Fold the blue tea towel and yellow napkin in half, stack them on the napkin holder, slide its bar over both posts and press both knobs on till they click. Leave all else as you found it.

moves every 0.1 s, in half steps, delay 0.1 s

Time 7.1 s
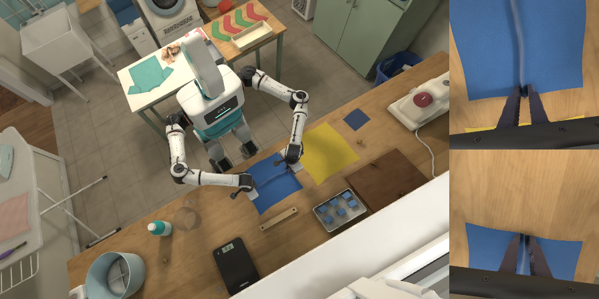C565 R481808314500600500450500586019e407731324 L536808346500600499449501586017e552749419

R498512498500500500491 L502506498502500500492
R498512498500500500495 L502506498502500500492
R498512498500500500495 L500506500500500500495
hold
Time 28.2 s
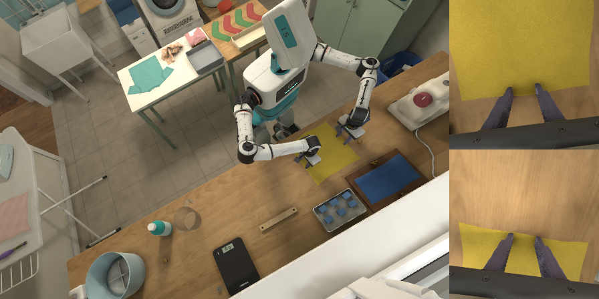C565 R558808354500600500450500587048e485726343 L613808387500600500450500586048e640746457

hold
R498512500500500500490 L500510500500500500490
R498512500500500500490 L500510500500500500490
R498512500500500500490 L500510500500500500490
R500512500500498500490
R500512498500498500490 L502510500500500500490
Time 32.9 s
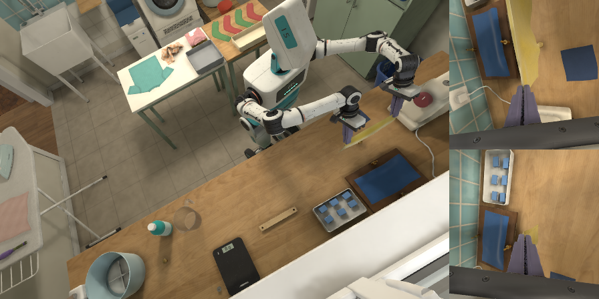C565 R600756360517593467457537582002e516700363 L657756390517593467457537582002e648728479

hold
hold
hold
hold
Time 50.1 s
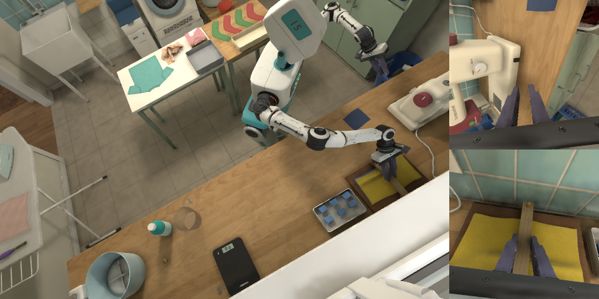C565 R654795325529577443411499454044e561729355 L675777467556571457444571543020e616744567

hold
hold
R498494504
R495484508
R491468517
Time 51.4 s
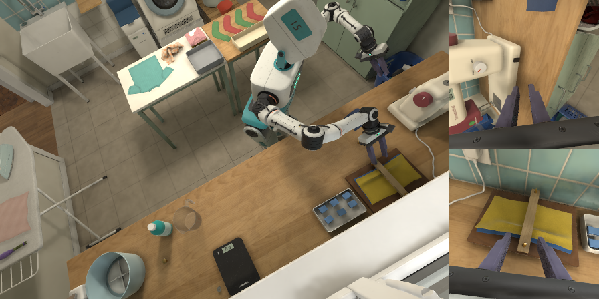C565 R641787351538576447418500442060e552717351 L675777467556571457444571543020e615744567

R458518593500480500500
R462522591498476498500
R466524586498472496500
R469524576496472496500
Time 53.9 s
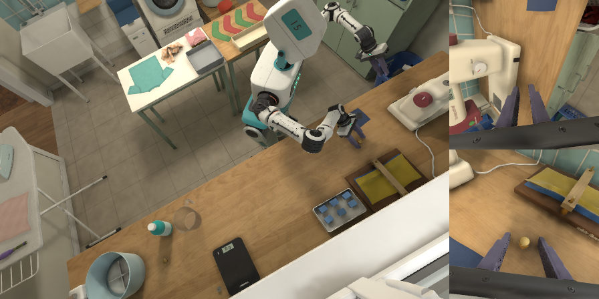C565 R636805379560571462447500415060e555724350 L675777467556571457444571543020e616744567

R500498500500500500460
R500498498500500500460
R500500498500500500460
R500500500
hold
R500500502500500500468
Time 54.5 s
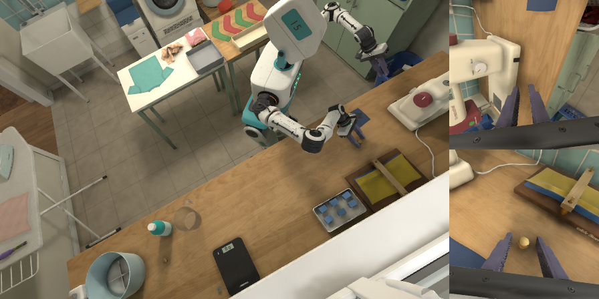C565 R636805379560571462447500415030e555724350 L675777467556571457444571543020e616744567

R500500500
hold
hold
hold
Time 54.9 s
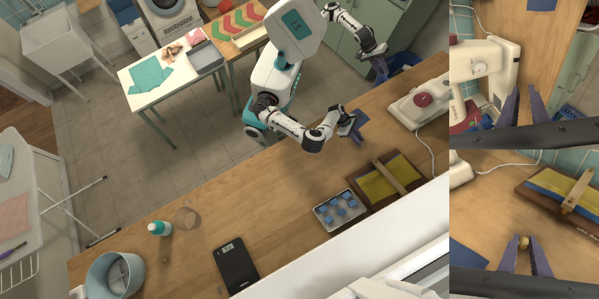C565 R636805379560571462447500415021e555724350 L675777467556571457444571543020e616744567

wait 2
R498494500
R496484502
R496468502e492476503
R496452496
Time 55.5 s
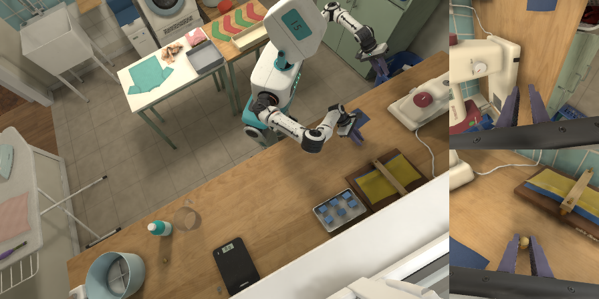C565 R636803379560571462447500415021e554722350 L675777467556571457444571543020e616744567

R503442480500502500500
R513442459
R524448438500504500500
R533458424500504500500
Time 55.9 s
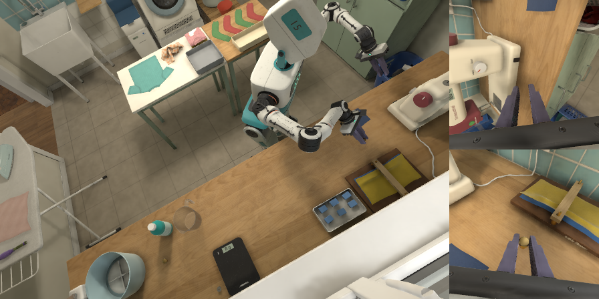C565 R637791373559571462446500416021e547716348 L675777467556571457444571543020e615744567

R536468413498504500500
R538476407498504500500
R538480407500506498500
R538486407500506498500
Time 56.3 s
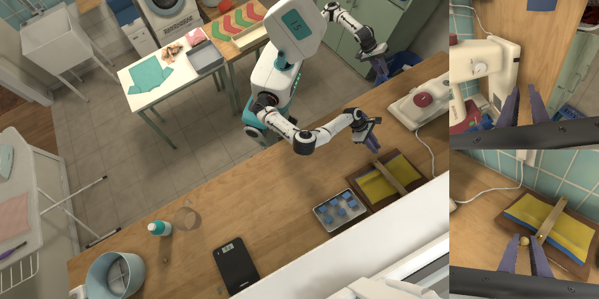C565 R644784356558571460443499418021e544717345 L675777467556571457444571543020e615744567

R538490405500506500500
R538494405500506500500
R538498405500506498500
R536502405498508498500
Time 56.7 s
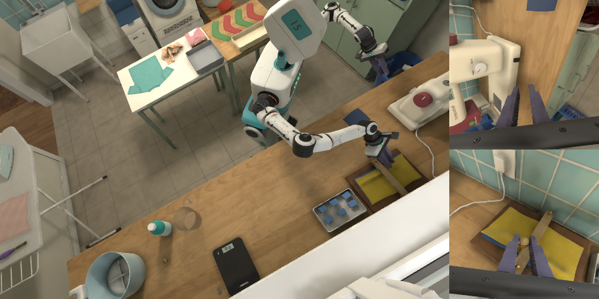C565 R654782333555572457439500421021e545721344 L675777467556571457444571543020e615744567

R532504408498508498500
R528504412498508498500
R523504428498508498500
R517502451500506500500
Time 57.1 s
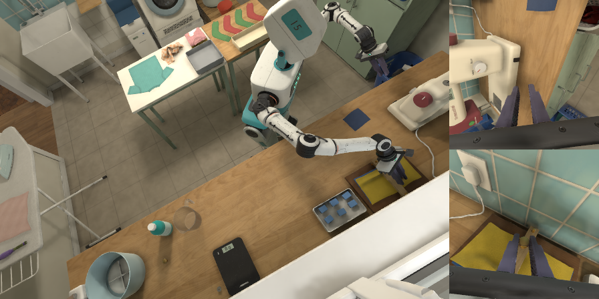C565 R660783315553571454435500424021e549725346 L675777467556571457444571543020e616744567

R508500473500504500500
R503500490
hold
hold
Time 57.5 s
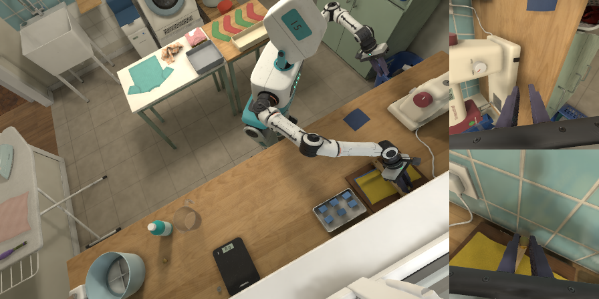C565 R662783308552571452433500426021e553728348 L675777467556571457444571543020e616744567

hold
R502500498
R505500492
R509500487
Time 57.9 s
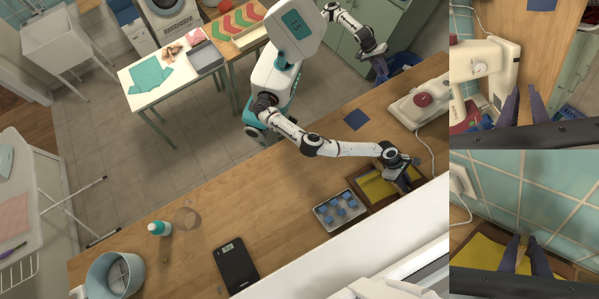C565 R663783308552571452433500426021e553728348 L675777467556571457444571543020e616744567

R513500485
R511500485
R507500490
R504500494
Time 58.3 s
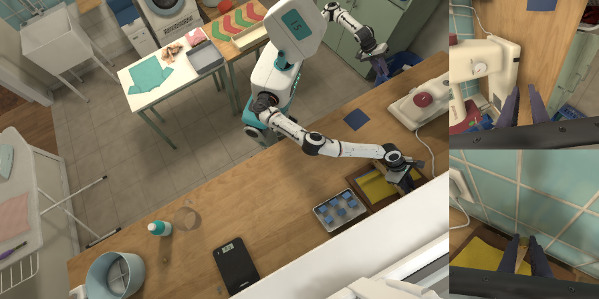C565 R665784305552571453433500426021e556730350 L675777467556571457444571543020e616744567

hold
hold
hold
R502504498
R504512496
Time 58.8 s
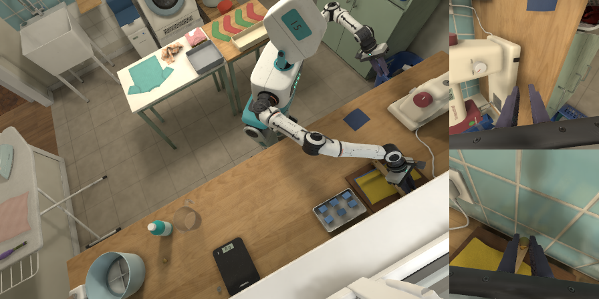C565 R666784304552571452433500426021e557731350 L675777467556571457444571543020e616744567

R506520496
R504522498
R500520500
R500514500
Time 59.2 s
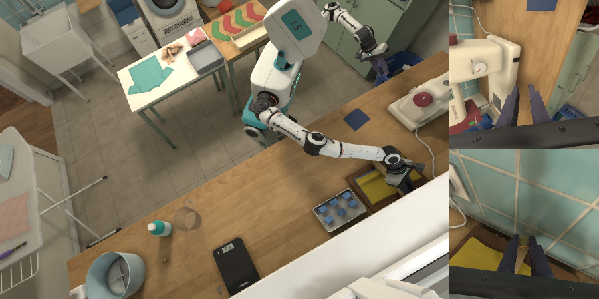C565 R666788303552571452432500426021e558733351 L675777468556571457444571543020e616744567

R500512500
R500510500
R500512500
R500516500
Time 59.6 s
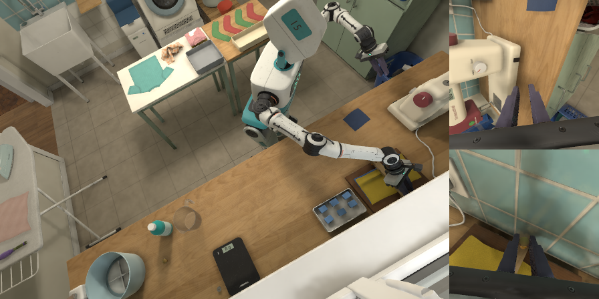C565 R666790303552570452433500426021e558734350 L675777468556571457444571543020e616744567

R500522500
R500526500
R500528500
R500532500
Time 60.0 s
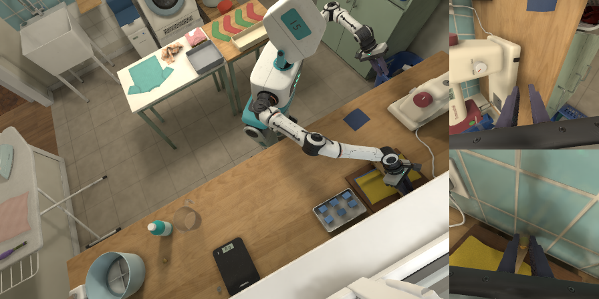C565 R666790303553569451432500426021e558734350 L675777468556571457444571543020e616744567

hold
hold
hold
R504506498500500500500
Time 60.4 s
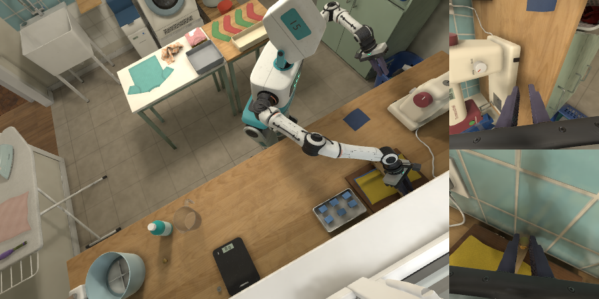C565 R666790303553569451432500426021e557734350 L675777468556571457444571543020e615744567

hold
hold
hold
R502502500
hold
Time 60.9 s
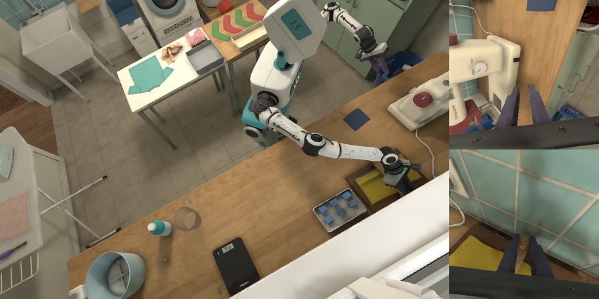C565 R666790303553569451432500426021e557734350 L675777468556571457444571543020e615744567

hold
hold
R500500500
hold
hold
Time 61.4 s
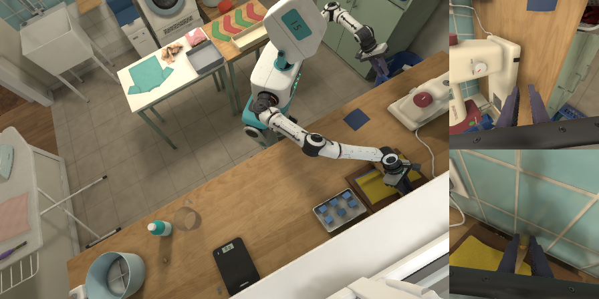C565 R666790303553569451432500426021e557733350 L675777467556571457444571543020e616744567

hold
R500500500500500500523
hold
hold
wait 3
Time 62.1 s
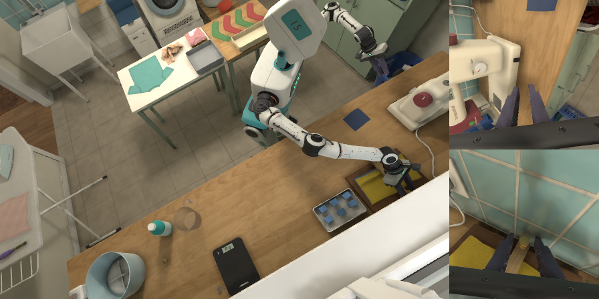C565 R666790303553569451432500426044e557733350 L675777467556571457444571543020e616744567

L500500500500500500514
R496504504502500502500 L500494502496498502500
R489506509502500504500 L498486502492494507528
R477482518 L496472506487490513500
R464454526 L497460508483486519531
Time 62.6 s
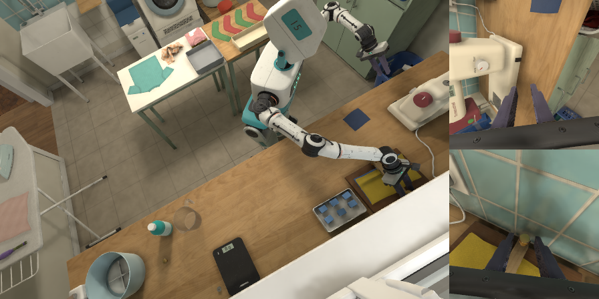C565 R664789305552571452432500426044e554731348 L675774468554571455439570537048e615744567

R446440534 L497454510479484521500
R432442534 L497452508479482521500
R420446535 L495450510479480523500
R412448538 L495450510478482525500
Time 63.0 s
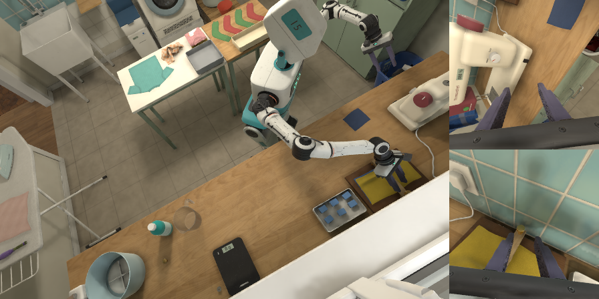C565 R650776313552570452433500426044e539721341 L674763470549572451424563517060e614741568

R408448538 L497452510479482523500
R408448538 L497456508481484521500
R410448538 L496466504487488517500
R410448536e423484491 L498478504493492510500
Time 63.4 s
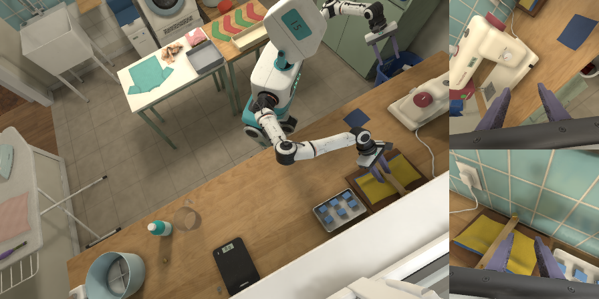C565 R630765321553570452433500426044e521717336 L673754472543573446414551499060e614740568

R412450536e428486495 L500490502496496504500
R416454533 L500496502498498502500
R436464526
R459478517
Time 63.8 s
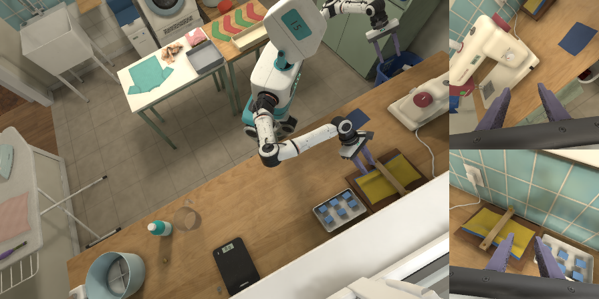C565 R613755328553570452433500426044e507716334 L673752472542573446413548496060e614739568

R481490509 L502502500
hold
hold
hold
B500500499
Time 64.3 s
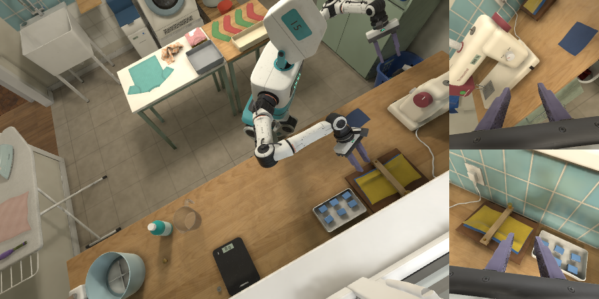C565 R610753329552571452432500426044e505716334 L673752472542573446413548496060e614739568

B499500495
B497500489
B496500482
B494500475
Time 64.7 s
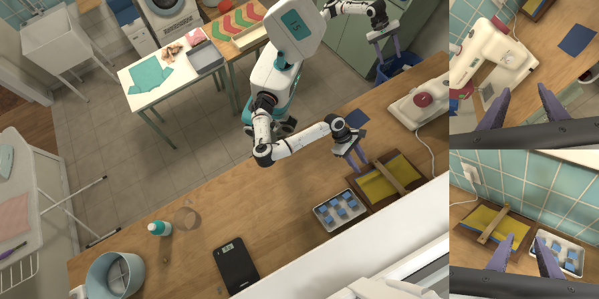C565 R605753327550571450430500428044e501716335 L673753468541573445413548499060e617739565

R498500498 L500500498 B493500469
B491500464
B490501458
L500500498 B489501452
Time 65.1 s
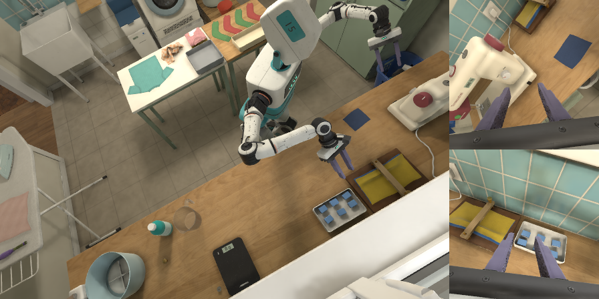C565 R589753321546571446424500435044e488716338 L669753455535573441413548507060e622739559

B488501447
R498500498 B487500443
B485500438
B484501433
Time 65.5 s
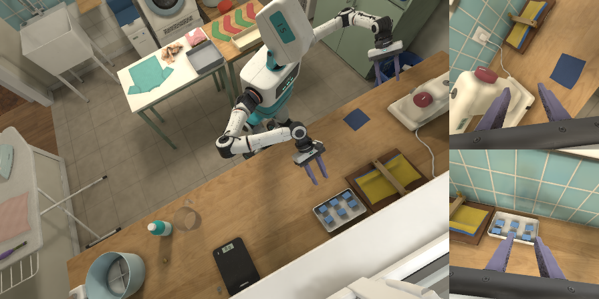C565 R554753313535571438413500451044e456716351 L659753430524573435416548524060e632739539

B484502429
B483501426
R500500500 B482501424
L498498498 B481501421
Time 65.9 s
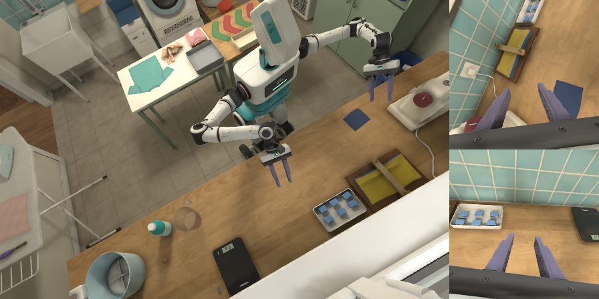C565 R518753313522571433405500468044e433716366 L644753407511573432422548539060e638739522

B481502419
B481502417
B481502416
B481501416
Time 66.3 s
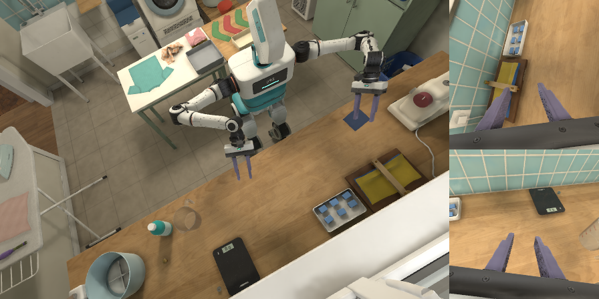C565 R467753325503571429400500496044e398716403 L614753380491573432436548560060e641739489

B480501416
B480501416
B481502416
B481502418
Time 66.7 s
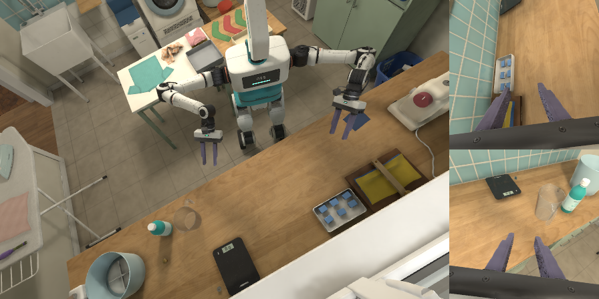C565 R426753347485571431402500521044e378716441 L582752364474573436453548574060e635739462

B481501420
B482501423
B483501425
B483501428
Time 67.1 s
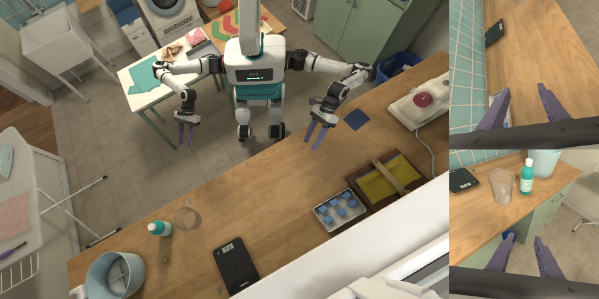C565 R393753377469571436410500544044e369716479 L549752356460573444472548583060e624739439

B484501432
B485501436
L502500500 B486501440
B487501445
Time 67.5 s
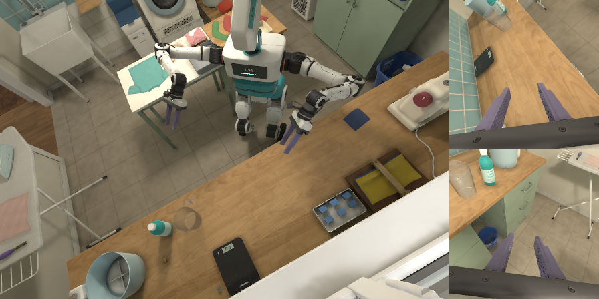C565 R372753407457571444421500561044e369716512 L521753356450573453489548587060e610739422

L502500502 B489501451
R502500498 B490500456
B491500461
B492500467
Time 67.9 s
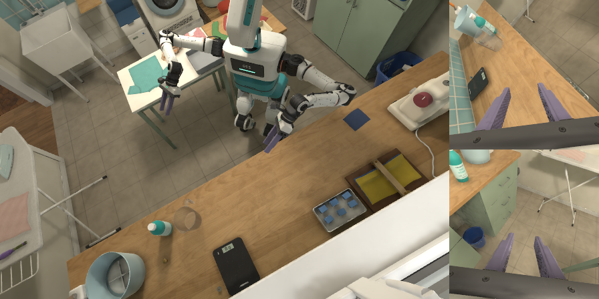C565 R362753430450571450430500571044e373716534 L501753359444573460501548587060e600739413

B494500473
L502500498 B495500480
R500500498 B497500486
R502500498 L504500500 B498500492
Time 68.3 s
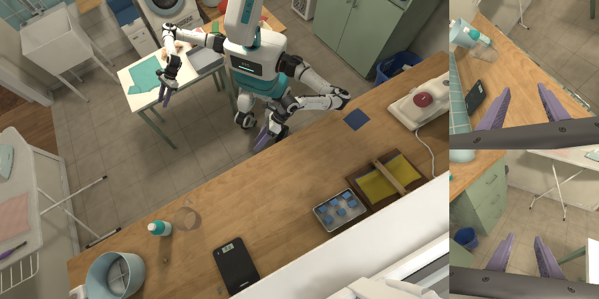C565 R358753441446571454435500576044e375716545 L493752362441573464507548587060e594739409

B501500497
B507500498
B516500497
B524500494
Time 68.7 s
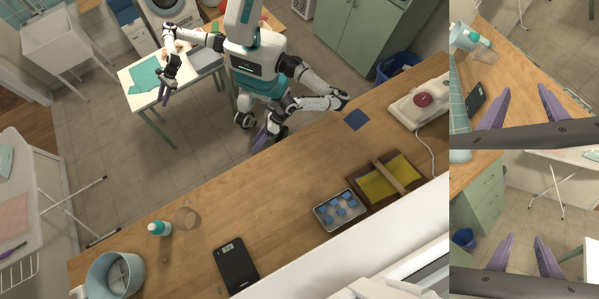C565 R356753440446571454435500576044e374716543 L490752359441572465507549587060e592739405

B532500492
B540500489
B547499488
B553499486
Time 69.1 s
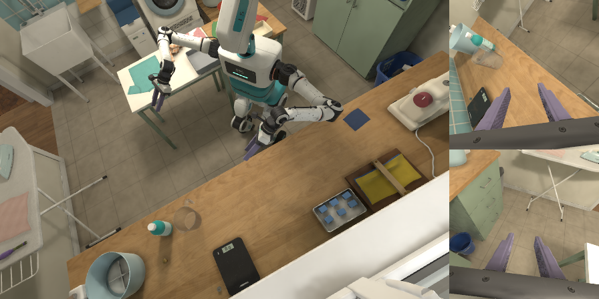C565 R344753431445571456438500578044e366716533 L476752346440572466510549587060e579739389

B559499485
B563499484
B566499483
B568499482
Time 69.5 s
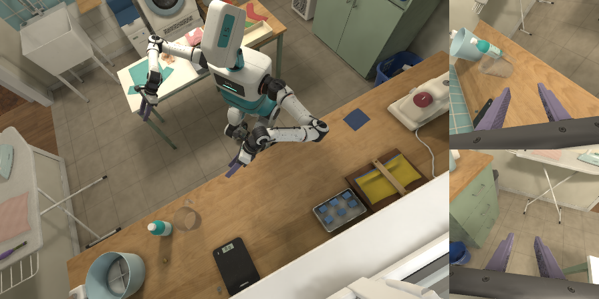C565 R325753416443571459442500581044e352716517 L453753325438573469514548586060e558739363

B569499482
B570499482
B569499482
B567499483
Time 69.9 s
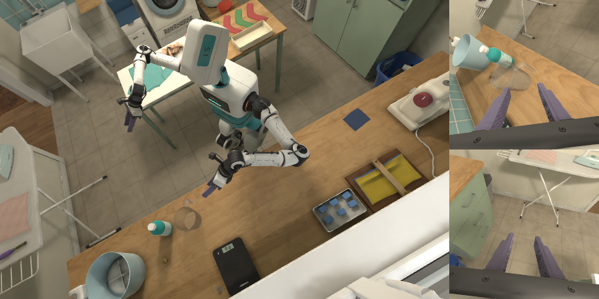C565 R303753400440571462446500584044e336716500 L426753302437573473519548585060e533739335

B564499484
B560499485
B554499486
B548499487
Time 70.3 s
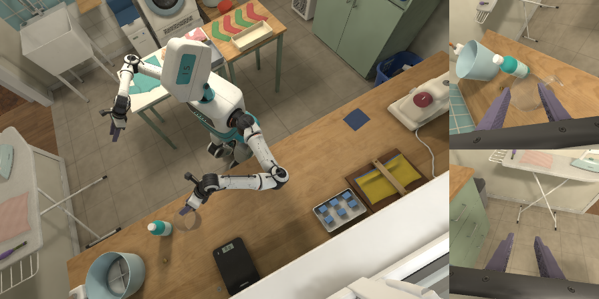C565 R283753388439571465450500587044e320716486 L401753284436573476523548584060e510739312

B542500489
B535500491
B528500493
B519500495
